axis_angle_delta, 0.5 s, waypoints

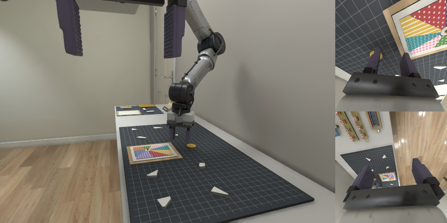R 600 50 338, 0 0 -100, 0 -100 0, 94. L 182 274 54, 0 0 -100, -57 -82 0, 50. Base. Camera 821 32 314, -93 28 -22, 28 96 1

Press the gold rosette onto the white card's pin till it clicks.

right position: 0.0 0.0 0.0
left position: 0.1 4.6 -1.0; rotation: 0.02 0.00 1.00 33.0
base: 0.0 0.0 0.0
